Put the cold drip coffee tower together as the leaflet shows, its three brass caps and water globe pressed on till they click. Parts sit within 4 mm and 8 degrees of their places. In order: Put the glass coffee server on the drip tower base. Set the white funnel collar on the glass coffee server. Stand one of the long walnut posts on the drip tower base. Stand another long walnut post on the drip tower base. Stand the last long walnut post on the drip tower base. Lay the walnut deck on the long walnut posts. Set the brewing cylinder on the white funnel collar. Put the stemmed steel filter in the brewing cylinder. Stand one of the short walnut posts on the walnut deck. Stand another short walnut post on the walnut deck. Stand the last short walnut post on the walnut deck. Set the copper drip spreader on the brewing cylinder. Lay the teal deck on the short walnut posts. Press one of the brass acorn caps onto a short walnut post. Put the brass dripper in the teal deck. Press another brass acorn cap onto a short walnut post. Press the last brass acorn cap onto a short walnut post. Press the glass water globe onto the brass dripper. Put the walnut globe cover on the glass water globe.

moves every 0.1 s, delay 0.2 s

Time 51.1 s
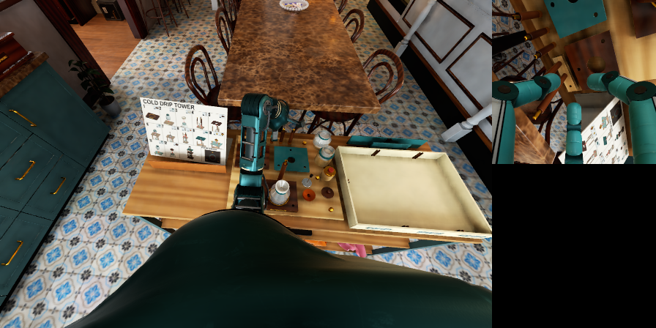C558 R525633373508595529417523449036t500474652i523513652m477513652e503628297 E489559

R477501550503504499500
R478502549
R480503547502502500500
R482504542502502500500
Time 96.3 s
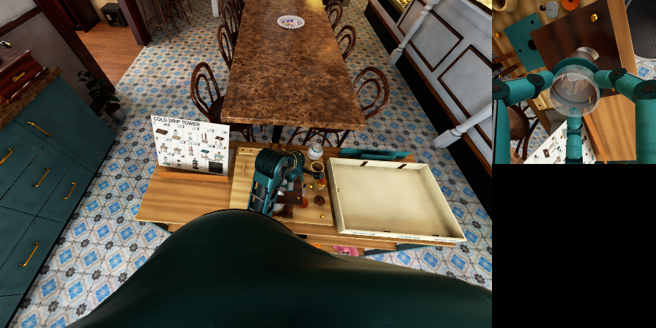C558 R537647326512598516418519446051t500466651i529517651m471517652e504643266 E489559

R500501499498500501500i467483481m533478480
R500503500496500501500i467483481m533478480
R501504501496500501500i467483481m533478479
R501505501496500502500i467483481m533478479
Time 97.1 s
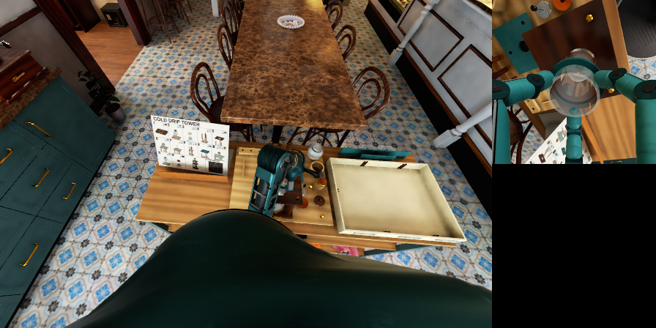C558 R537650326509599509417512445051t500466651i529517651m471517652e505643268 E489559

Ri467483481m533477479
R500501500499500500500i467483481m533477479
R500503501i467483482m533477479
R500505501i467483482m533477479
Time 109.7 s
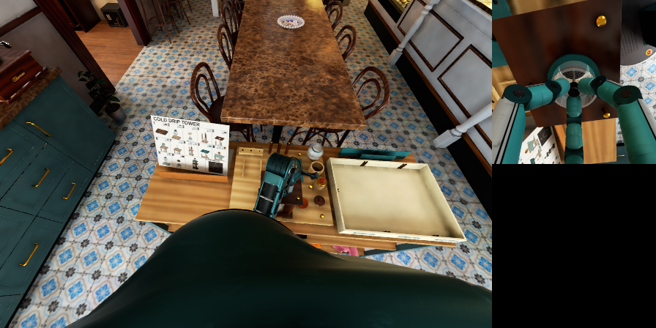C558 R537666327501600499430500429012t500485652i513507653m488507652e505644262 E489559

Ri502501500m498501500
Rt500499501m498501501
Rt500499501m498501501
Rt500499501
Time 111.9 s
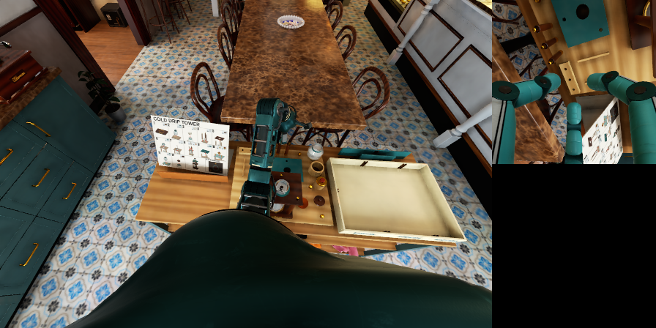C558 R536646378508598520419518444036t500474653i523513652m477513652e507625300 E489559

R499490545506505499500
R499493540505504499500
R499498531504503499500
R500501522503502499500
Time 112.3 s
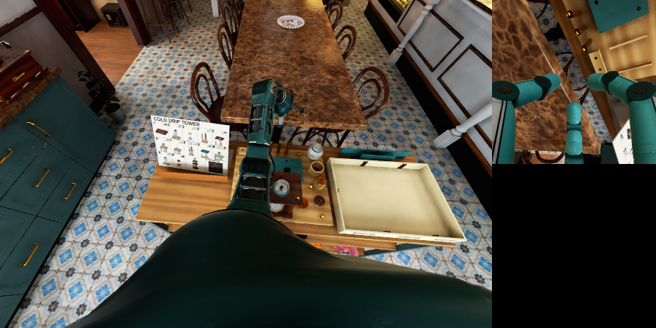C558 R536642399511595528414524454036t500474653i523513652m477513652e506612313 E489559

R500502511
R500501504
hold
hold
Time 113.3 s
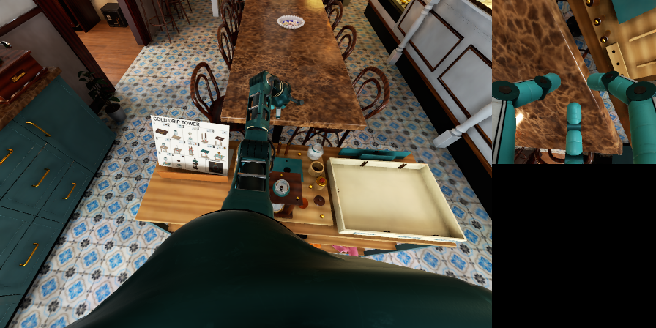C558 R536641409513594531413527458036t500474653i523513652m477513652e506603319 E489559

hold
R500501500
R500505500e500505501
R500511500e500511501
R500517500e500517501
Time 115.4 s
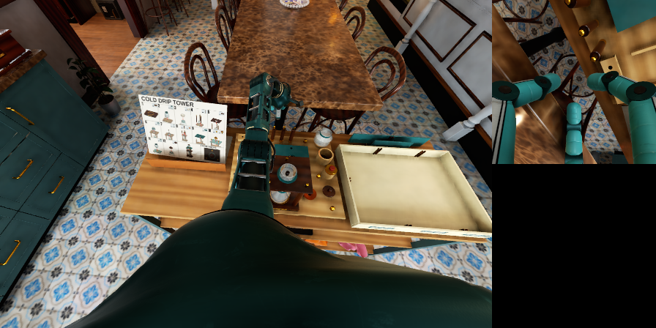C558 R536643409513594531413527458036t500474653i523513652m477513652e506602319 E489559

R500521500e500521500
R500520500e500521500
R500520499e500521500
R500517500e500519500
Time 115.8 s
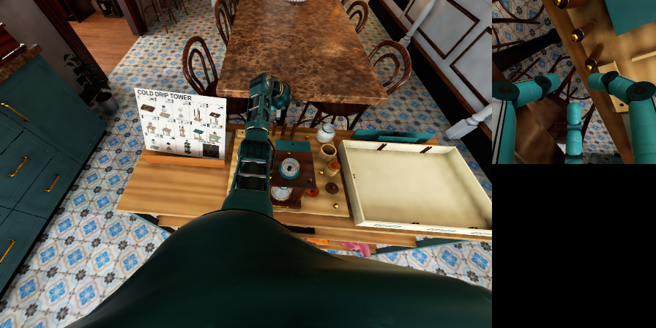C558 R536643409513594531413527458036t500474653i523513652m477513652e506602319 E489559

R500513500e500517501
R500506500e500511501
hold
hold
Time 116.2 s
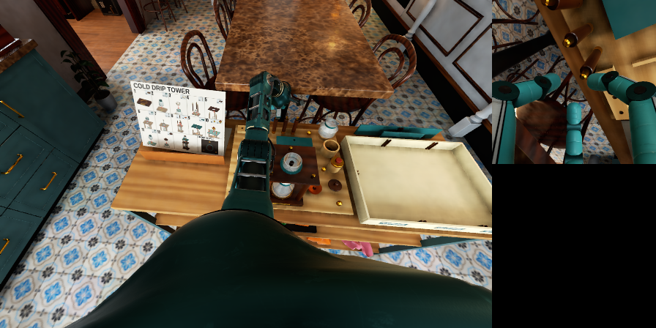C558 R536642409513594531413526458036t500474653i523513652m477513652e506602319 E489559

hold
hold
R500510500500501501500
R499519499
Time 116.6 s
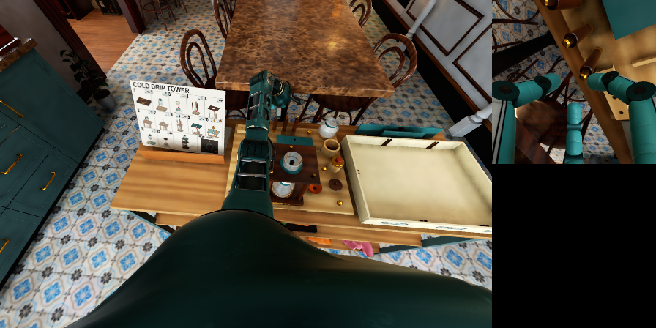C558 R536641409513594531413527458036t500474653i523513652m477513652e506603319 E489559

R500524499
R500523500
R500523500
R500522500
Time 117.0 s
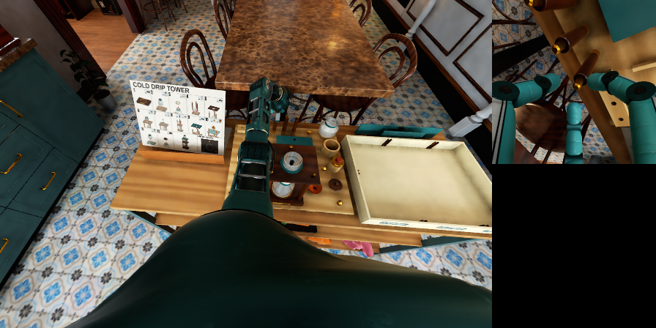C558 R536648409513594531413526458036t500474653i523513652m477513652e506604318 E489559

R499520500
R500516500
R500509500
R500503500
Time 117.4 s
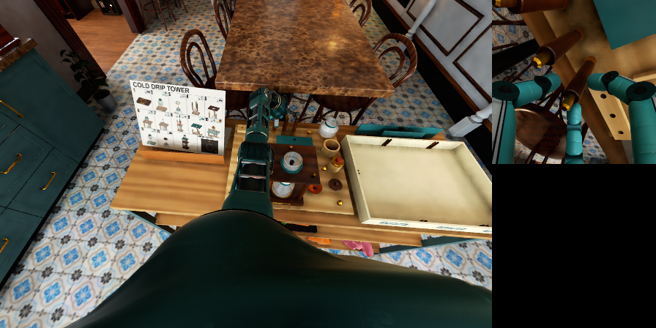C558 R536657409513594531413526458036t500474653i523513652m477513652e506604318 E489559

hold
Rt500503500i498499500m502499500
Rt500509500i493496500m507496500
Rt500512500i490494500m510494500
Rt500510500i490494500m510494500
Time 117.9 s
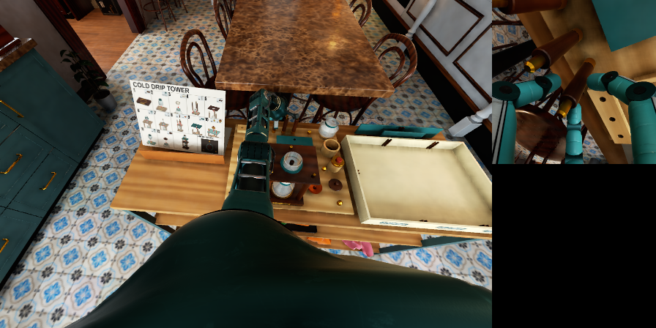C558 R536659409513594531413526458033t500475653i522512652m478512652e506604318 E489559

Rt500508496i491495495m510494495
Rt500518490i478487485m522487485
R500501500t500526483i469482475m532482474
R500500501497500501500t500526483i468482474m532481473
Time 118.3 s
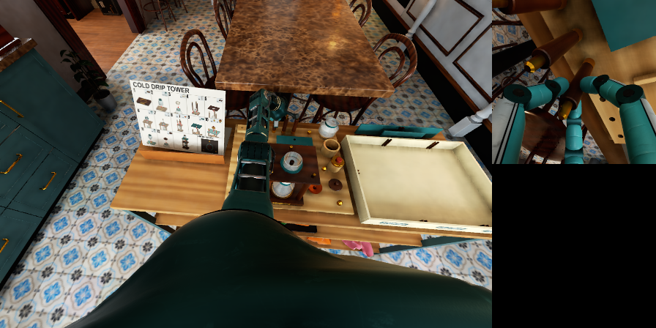C558 R536659409513594531413526458016t500485652i515508652m486508653e506604318 E489559

R500499501495500502500t500526482i468481473m533481472
R501499500496500502500t500526483
hold
R500500500m534481472
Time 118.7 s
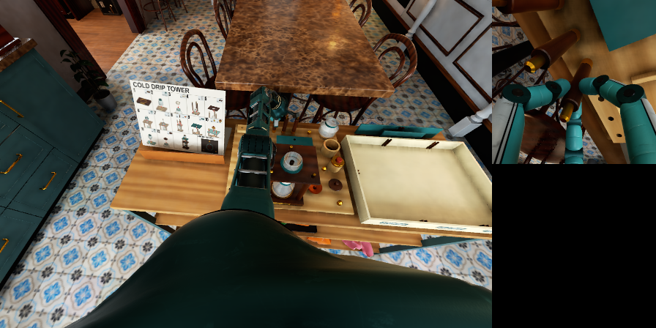C558 R536659409511596527412522457013t500486651i513508651m486508652e506599321 E489559

hold
hold
hold
hold
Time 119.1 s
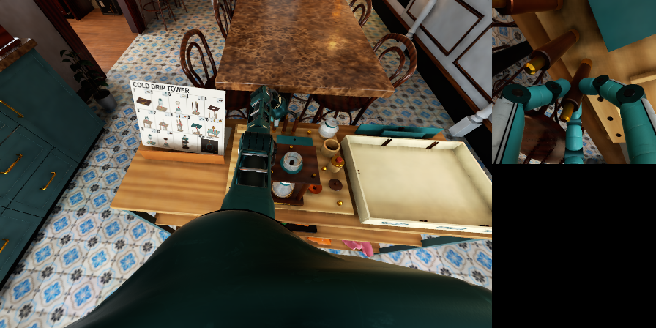C558 R536659409511596526412522457013t500486651i513508651m486508652e507598321 E489559

R500498500
R500494500e500495500
R500488499e500488500
R500482499e500481500
R500477499e500478500
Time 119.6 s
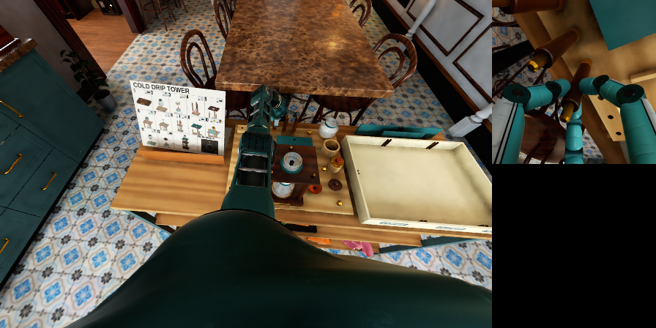C558 R536658409511596526412522457013t500486651i513508651m486508652e507599321 E489559

R500472500e500478500
R500471500e500480499
R500475499e500480499
R500478499e500478500
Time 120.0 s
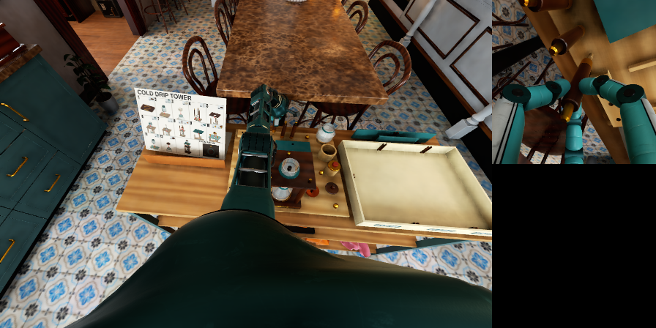C558 R536657409511596526412522457013t500486651i513508651m486508652e507599321 E489559

R500478500e500476501
R500478500e500476501
R500476500e500477500
R500476500e500477500
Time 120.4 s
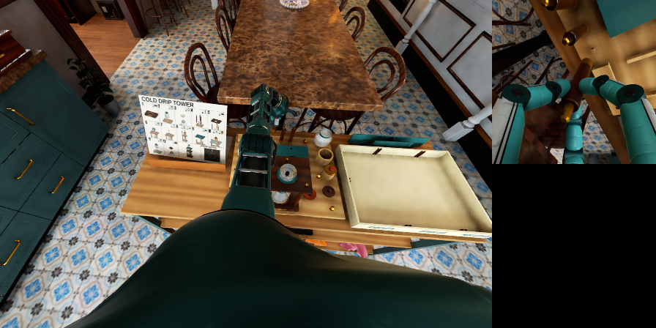C558 R536657409511596526412522457013t500486651i513508651m486508652e507600321 E489559

R500478500e500477500
R500478500e500478500
R500477500e500479500
R499478500e499479500
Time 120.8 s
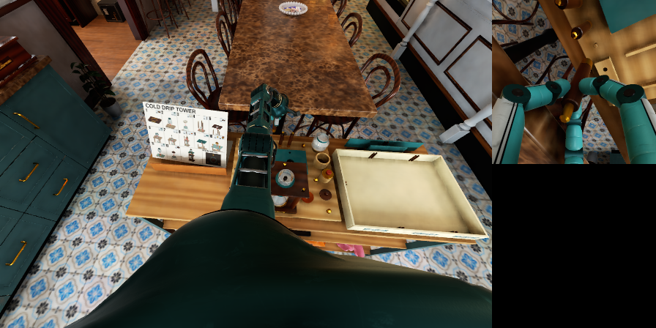C558 R536657409511596526412522457013t500486651i513508651m486508652e507600321 E489559

R499480500e500478500
R500480500e500478500
R500482500e500477501
R500487499e500479501
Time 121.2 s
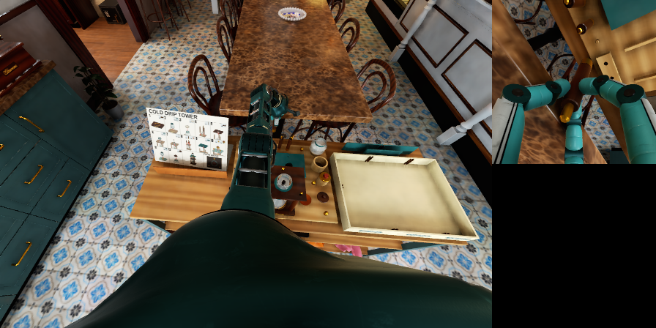C558 R536657409511596526412522457013t500486651i513508651m486508652e507600321 E489559

Re500489501
R500498500
hold
Rt500525484i467482473m534481471
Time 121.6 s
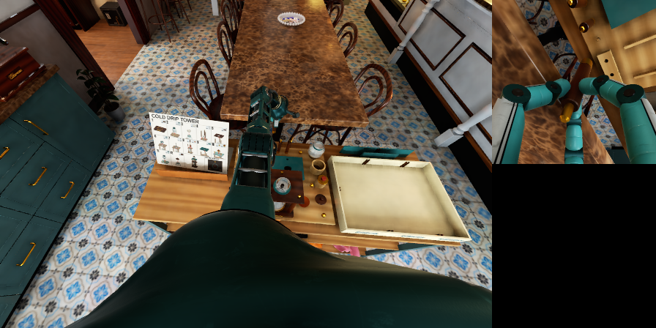C558 R536659409511596526412522457013t500486651i513508651m486508652e507598321 E489559

R500499500
hold
R502494493500501500500
R503487483
R505484471500502500500
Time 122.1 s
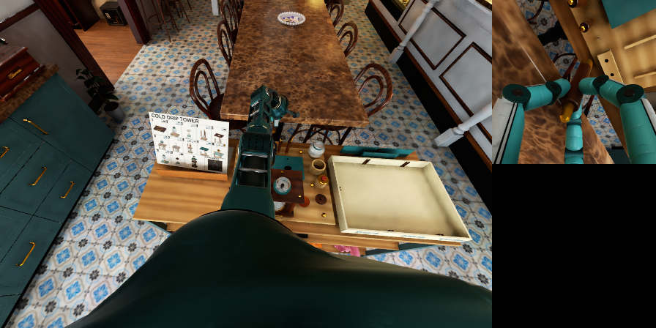C558 R536659409511596526412522457013t500486651i513508651m486508652e507598321 E489559

R506484462500502500500
R507485455499502500500
R508485450499503500500
R509486448499504500500
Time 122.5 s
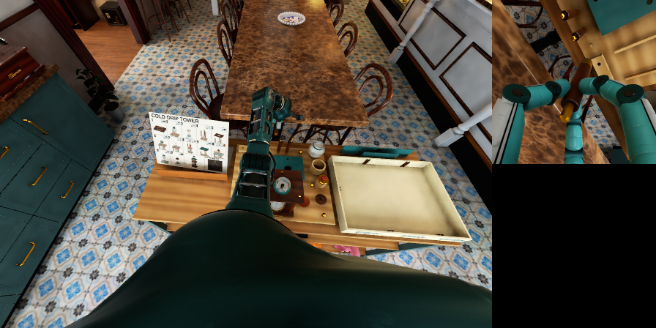C558 R538653399511596527411522459013t500486651i513508651m486508652e507613311 E489559

R510487447499504500500
R510488446499504500500
R510489446499504500500
R509489447499505500500i467482473m534481470
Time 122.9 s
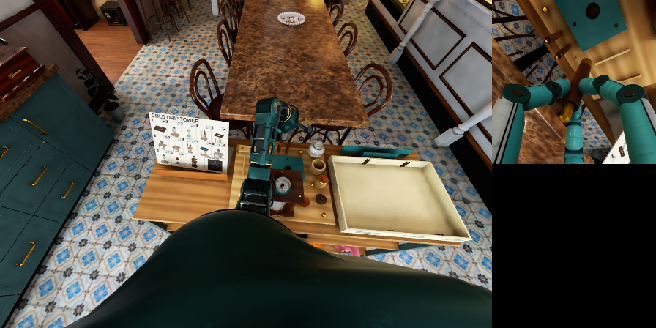C558 R541647378513596526410522463013t500486651i513508651m486508652e508626299 E489559

R509489447499506500500i467482473m534481470
R509490447499506500500i467482473m534481470
R510491446499507500500i467482473
R510492446498508500500i467482473
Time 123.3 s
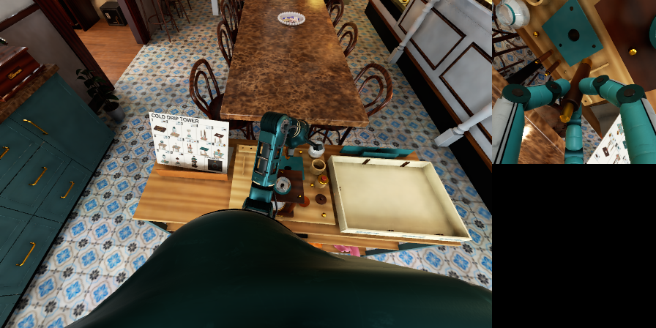C558 R545642355514596525407522470013t500486651i513508651m486508651e508634287 E489559

R510493446498509500500i467482473
R509495448499509500500i467482473
R509497452499509500500i467482473
R507501461499508500500i467482473
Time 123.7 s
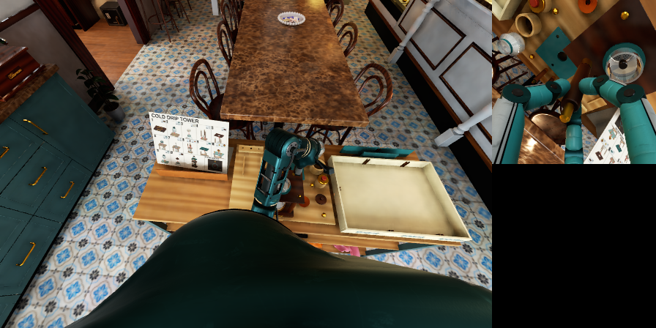C558 R549639333517596523405522479013t500486651i513508651m486508651e509639277 E489559

R505505472499507501500i467482473m534481470
R504506484i467483473m534481470
R502503494499502500500i467483473m534481470
Ri467483473m534481470
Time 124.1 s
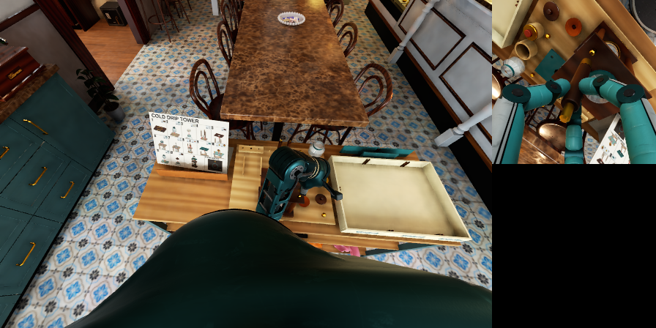C558 R552639317519596521403521490013t500486651i513508651m486508651e508642269 E489559

Ri467483473m534481470
Ri467483473m535481470
R500502499i467483473m535481470
R501506499501500501500i467483473m535481470
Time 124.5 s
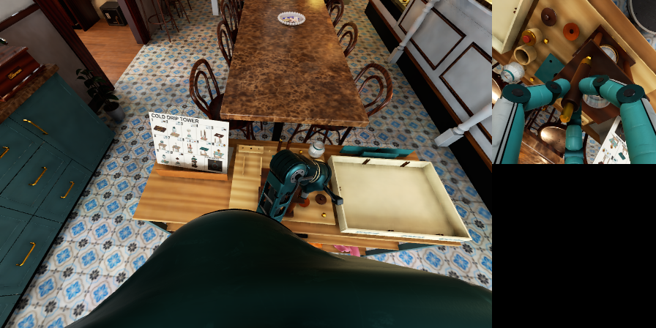C558 R552640315519596520403521491013t500486651i513508651m486508651e508642267 E489559

R502510500502500502500i467483473m535481470
R502510501502500503500i467483473m535481470
R501509500i467483473m535481470
R501509500i467483473m535481470
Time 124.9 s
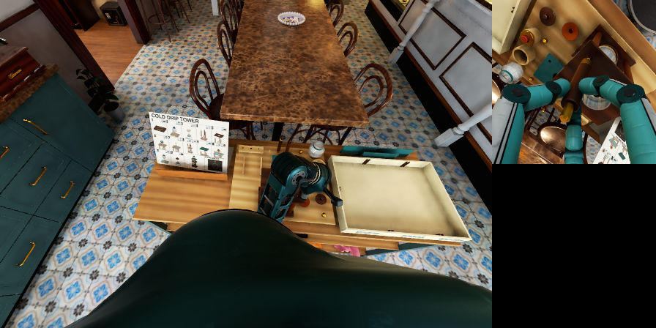C558 R553642315518596521402520492013t500486651i513508651m486508651e508643265 E489559

R500508500i467483473m535481470
R500508500i467483473m535481470
R500508500t500525485i467483473m535481470
R500508500i467483473m535481470
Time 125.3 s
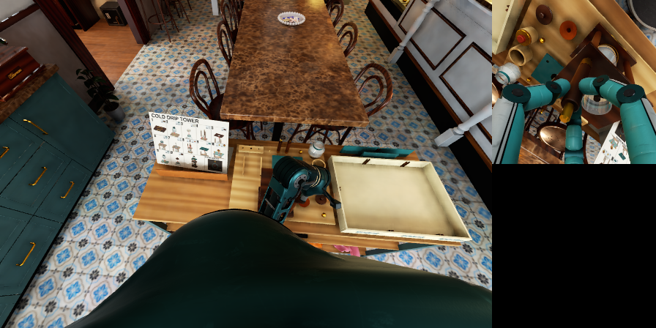C558 R553646315516596522402518492013t500486651i513508651m486508651e507644262 E489559

R500505500i467483473m535481470
Ri467483473m535481470
Ri467483473m535481470
Ri467483473m535481470
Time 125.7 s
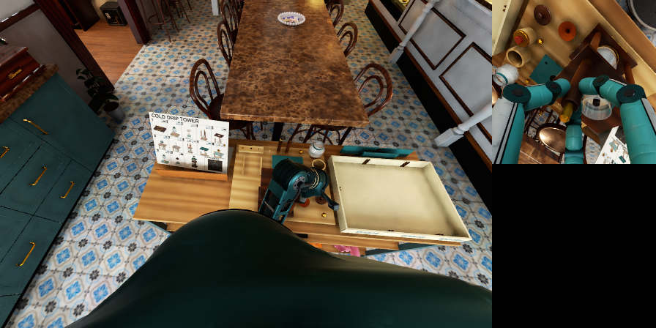C558 R553649315516596522402518492013t500486651i513508651m486508651e506644260 E489559

Rt500524485i468484475m533482472
R500501500t500512494i483491490m518490489
Rt500499500i499500500m501500500
Ri501500500m499500500
Rt500499500i501501500m499500500
Rt500499500i501501500m499500500
Rt500497500i502501500m498501500
Rt500491500i507504500m493504500
Ri507504501
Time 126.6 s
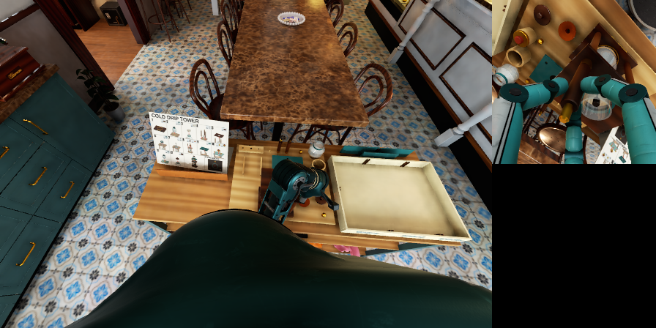C558 R553649315516596522402518492019t500483652i516509652m484509652e506644260 E489559

Rt500494501
hold
hold
R500489500
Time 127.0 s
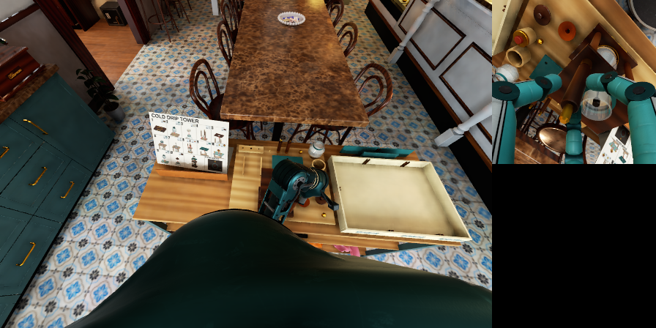C558 R553649315516596522402518492034t500475652i522513652m478513652e506644260 E489559

R499477500
R500469501
R501469502
R504471511500499500500
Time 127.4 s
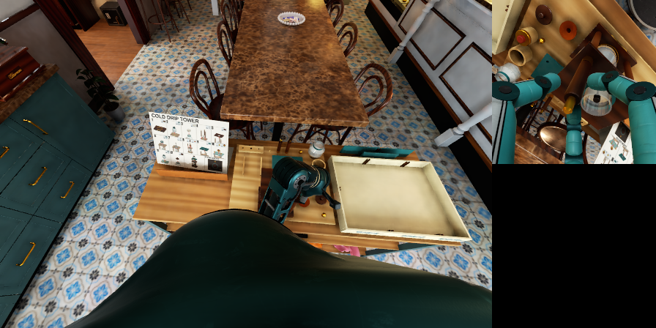C558 R553645315516596522402518492036t500474653i523513653m477513652e507644263 E489559

R507474523500497500500
R511481536500496499500
R514488545500496499500
R515493550500496499500
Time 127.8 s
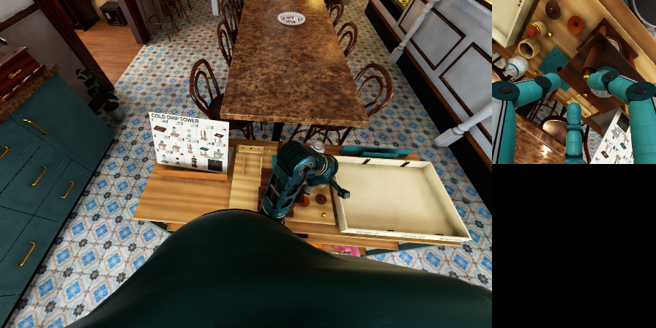C558 R554633320516596522402519490036t500474653i523513653m477513652e514639276 E489559

R515495551501496499500
R515496550501496499500
R515496550502496498500
R516497551502497498500
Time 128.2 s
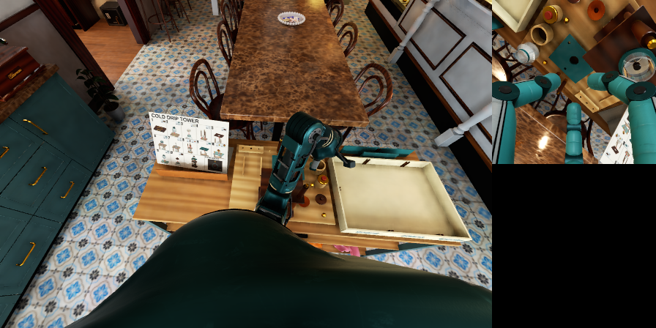C558 R560629339516596523403520484036t500474653i523513653m477513652e518631289 E489559

R516498551502497498500
R516498551502497499500
R515499551502497499500
R515500551502498498500
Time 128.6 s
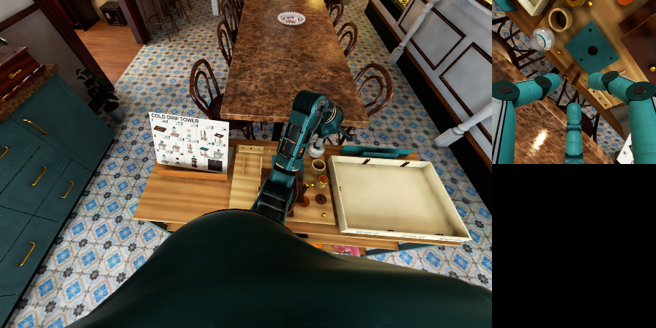C558 R567628360516596524404521480036t500474653i523513653m477513652e522622299 E489559

R515501550502498498500
R514502546
R512503541501498499500
R509506531
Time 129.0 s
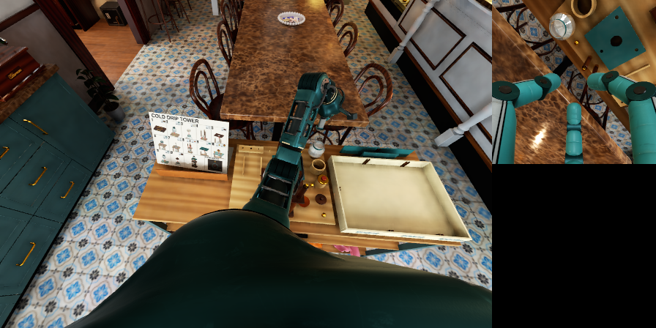C558 R573628381517595526405523477036t500474653i523513653m477513652e525610309 E489559

R507507522
R504505511502500499500
hold
hold
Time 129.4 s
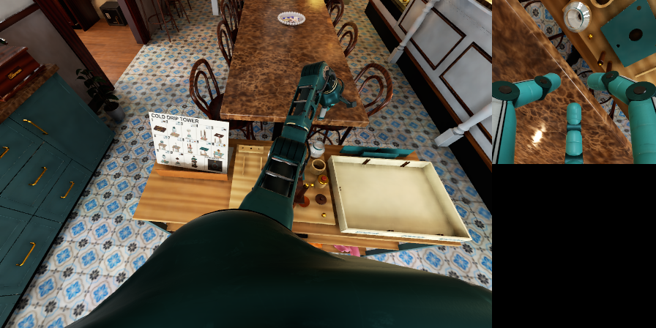C558 R577630395517595526406523475036t500474653i523513653m477513652e527597316 E489559

hold
R500501500
R500504500e500503500
R500509500e500508500
